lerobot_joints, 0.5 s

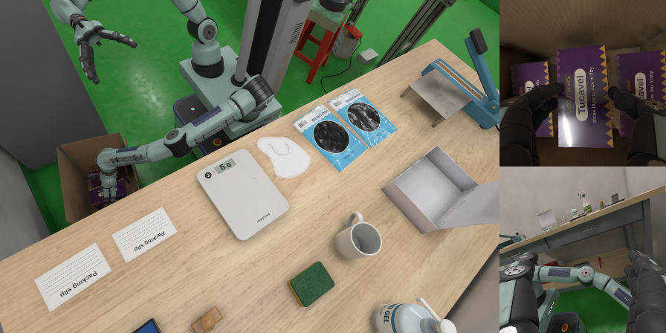R joints 2 25 -3 99 31 105 -43, 543 -44 842, -13 99 -7, 91 9 -40, 152, tips 0 -92 177, 15 90 178, -15 90 178. L joints 9 101 41 45 -109 57 109, 789 51 157, 29 1 -96, -24 -97 -8, 84, tips 0 55 177, 15 -47 178, -15 -55 178. Torso joints 97. Camera 708 782 1576, -40 -28 -87, -79 58 18
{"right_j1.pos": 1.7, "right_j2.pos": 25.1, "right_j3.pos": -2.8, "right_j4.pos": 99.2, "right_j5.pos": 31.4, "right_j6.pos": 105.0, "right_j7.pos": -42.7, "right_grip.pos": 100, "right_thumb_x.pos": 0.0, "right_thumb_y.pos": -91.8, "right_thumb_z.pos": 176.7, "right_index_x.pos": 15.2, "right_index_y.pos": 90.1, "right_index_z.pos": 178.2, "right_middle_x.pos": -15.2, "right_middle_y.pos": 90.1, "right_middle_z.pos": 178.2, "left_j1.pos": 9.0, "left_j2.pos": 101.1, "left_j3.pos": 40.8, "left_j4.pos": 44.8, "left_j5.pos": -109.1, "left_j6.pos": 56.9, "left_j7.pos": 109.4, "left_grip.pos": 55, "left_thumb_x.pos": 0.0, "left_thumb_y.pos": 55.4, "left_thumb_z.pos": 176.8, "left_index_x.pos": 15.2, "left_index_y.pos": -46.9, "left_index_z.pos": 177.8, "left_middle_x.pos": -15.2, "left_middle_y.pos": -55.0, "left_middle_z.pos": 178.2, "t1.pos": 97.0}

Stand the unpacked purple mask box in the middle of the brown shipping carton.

{"right_j1.pos": 1.8, "right_j2.pos": 25.1, "right_j3.pos": -2.8, "right_j4.pos": 99.2, "right_j5.pos": 31.4, "right_j6.pos": 105.0, "right_j7.pos": -42.8, "right_grip.pos": 100, "right_thumb_x.pos": 0.0, "right_thumb_y.pos": -91.7, "right_thumb_z.pos": 176.7, "right_index_x.pos": 15.2, "right_index_y.pos": 90.1, "right_index_z.pos": 178.2, "right_middle_x.pos": -15.2, "right_middle_y.pos": 90.1, "right_middle_z.pos": 178.2, "left_j1.pos": 8.4, "left_j2.pos": 103.6, "left_j3.pos": 40.8, "left_j4.pos": 40.9, "left_j5.pos": -108.2, "left_j6.pos": 55.5, "left_j7.pos": 108.0, "left_grip.pos": 46, "left_thumb_x.pos": 0.0, "left_thumb_y.pos": 40.9, "left_thumb_z.pos": 175.9, "left_index_x.pos": 15.2, "left_index_y.pos": -43.1, "left_index_z.pos": 177.7, "left_middle_x.pos": -15.2, "left_middle_y.pos": -36.5, "left_middle_z.pos": 176.3, "t1.pos": 97.1}
